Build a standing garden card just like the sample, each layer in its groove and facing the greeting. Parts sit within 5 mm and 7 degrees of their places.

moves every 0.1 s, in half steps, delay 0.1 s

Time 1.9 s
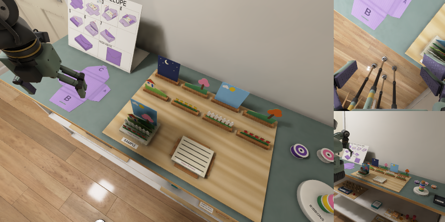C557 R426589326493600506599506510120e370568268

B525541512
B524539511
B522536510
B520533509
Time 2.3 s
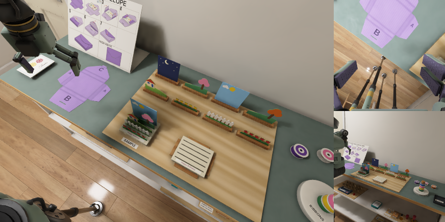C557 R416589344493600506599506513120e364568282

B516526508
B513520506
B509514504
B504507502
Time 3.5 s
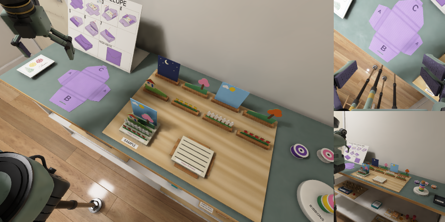C557 R408589359493600506598506517120e357568296

R551498485502472490500e508466488
R559498483502466487490e509478498
R565496484501464486500e511482504
R568496484500464484493e512494514
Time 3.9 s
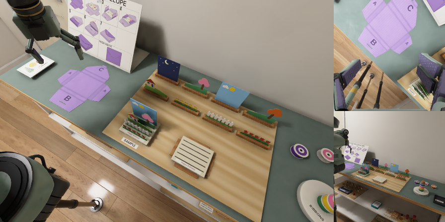C557 R421589356500600506592498540107e359560295

R567496482500464484500e512498516
R565496484498464486493e511504522
R562496483495464485500e513500521
R565498484495464485493e514504525
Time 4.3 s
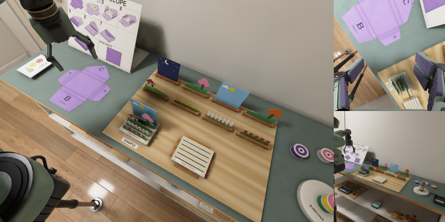C557 R435588353508599506577489563097e362560299

R565498484494464487500
R565496484493464485493e517502525
R562496483493464485500e515500521
R562498483491464487493e518502524
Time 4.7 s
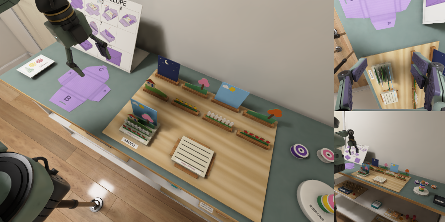C557 R447587350516599505560486579087e365560303

R564498482490464488500e521494521
R562498483490464488493e521498524
R562498483490464488500e522504529
R561498485488466489493e524514537
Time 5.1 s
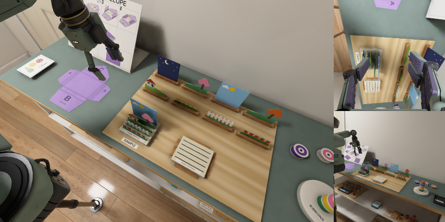C557 R461587346524597504533489594077e370559309

R561498485485466489500e528516539
R562498483485466489493e530520541
R561498485485466489500e528508529
R561496485485466489494e528502526
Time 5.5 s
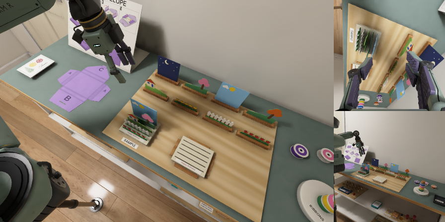C557 R473586344530595501511496599067e375562316

R561496485484464490500e530506529
R559498483482466492494e536516535
R559500483482466492500e535508528
R561498485482466492493e531498521
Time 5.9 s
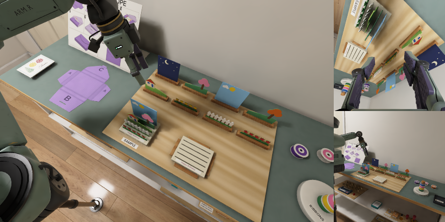C557 R488586340537593497482510598058e383563324

R558498485481468493500e535504525
R558498485481468493494e536508527
R558500485481468493500
R559498483479468494494e537498518
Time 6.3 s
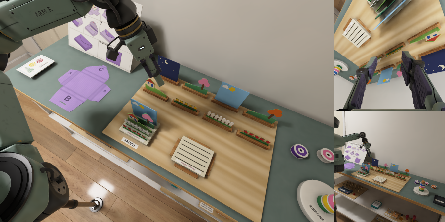C557 R498585338542591494463523590049e389564328

R559498483479468494500e536498517
R558500485479468494494e538504520
R558500485478468495500
R556500486476470497494e540506519
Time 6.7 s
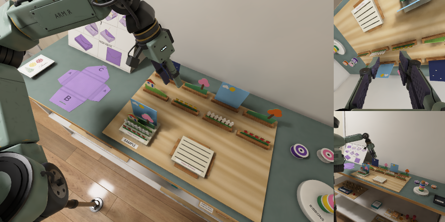C557 R511585334547588491445537575039e397563332

R558500485476470497500e540502516
R558500485476470497494e537500513
R558498485476470497500e541512517
R558500485476470497495e544516518
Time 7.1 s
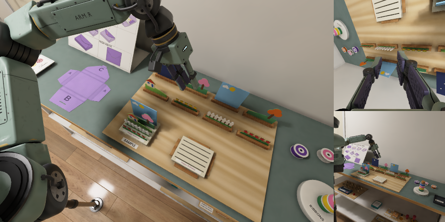C557 R525585331552584486430551550030e408564336

R558502485475470498500
R555500484475470498500
R555500484476472500500
R555500484474472501500e542504509
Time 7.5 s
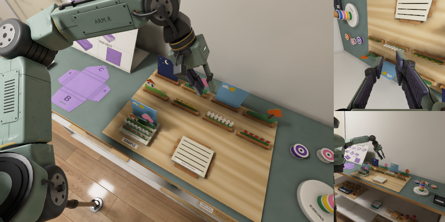C557 R536585328556581483423558527027e415564338

R556502486474472501500e546518513
R556504486472472501500
R556506486472472501500
R555506484473472502500
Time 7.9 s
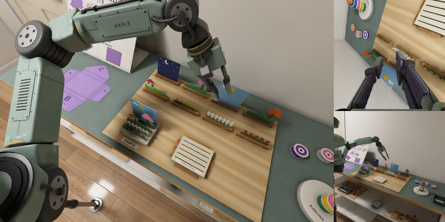C557 R547586325559578478420560499026e424566340

R555508484473472502500
R554510486473474502500
R554512486473474502500e537496497
R554514486471474504500e537496497
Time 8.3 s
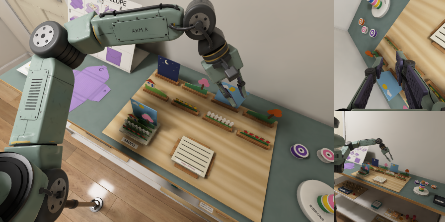C557 R561588322562574474422554468026e435566340

R552516487471474504500e537500497
R549520487471476506500e537504497
R549524487471476506500
R549526487471474506500
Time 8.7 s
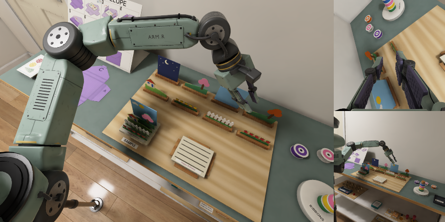C557 R572592319564571470428542444026e443566340

R546530486471474506500
R545532488471476506500
R541536489471478506500
R538540489470476508500
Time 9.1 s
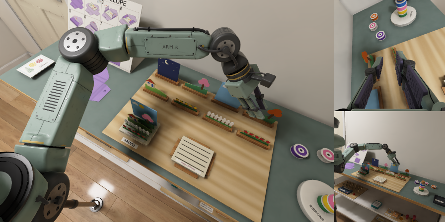C557 R581599317566567467438524425026e451570340

R533542493470476508500
R530544492471478506500e521516500
R526548493475482505500
R522550492483486504500e517512498
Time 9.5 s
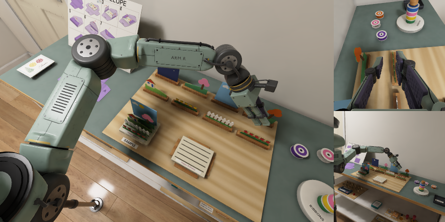C557 R587607315568563464449506414026e454573340

R515542495491492502500e513512500
R510528499e510508499
R504514499500500500500e507502499
R502506499
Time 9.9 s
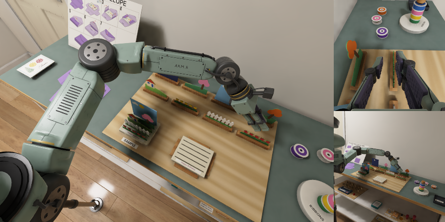C557 R590615314569562464453500412026e457576340

hold
hold
R506504489
R514510480
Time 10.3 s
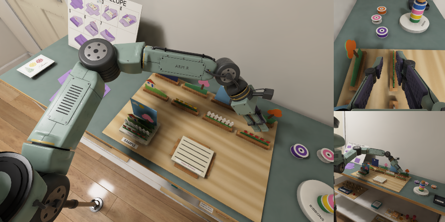C557 R591616314569562464453500412026e458576340

R519526473500502500500
R519540473
R513552481500502500500
R503552495500502500486
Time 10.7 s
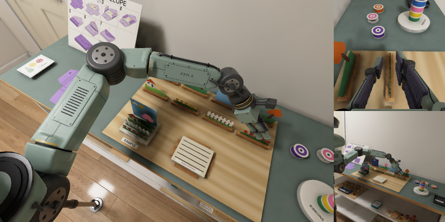C557 R594622309569562463452500412026e462578339

R500542500
R500528500
R499514498
hold
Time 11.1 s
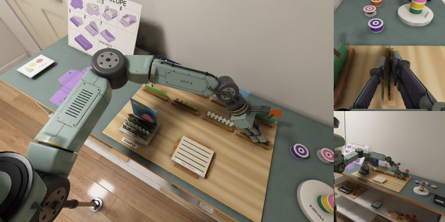C557 R594630308568562462452500412012e463583339

hold
R501498502500500500488
hold
R500500500
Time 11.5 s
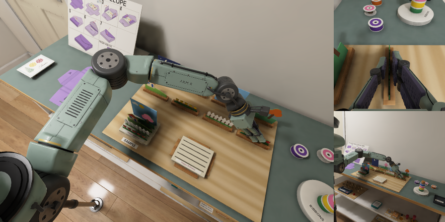C557 R594630309568562462452500412010e463583340

hold
hold
hold
hold
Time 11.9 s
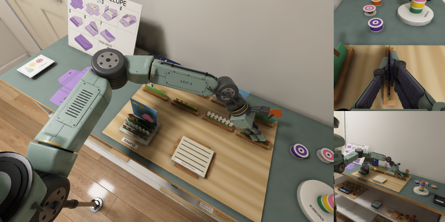C557 R594630308568562462452500412001e463583339

hold
R500494500
R500486500e500484497
R500474500
R499468498
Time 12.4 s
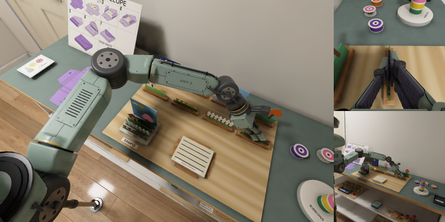C557 R594629308568562462452500412001e463582339

R485468495
R465472487
R438480480501500502500
R416490470
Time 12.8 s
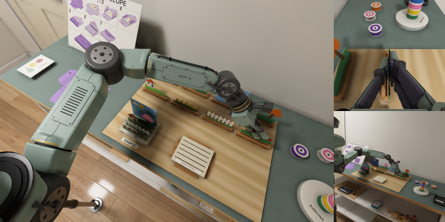C557 R591622307569562463452500412001e459577339

R406496465500500503500e423456506
R402500463e421454500
R401502464501502504500
R401502464500502506500
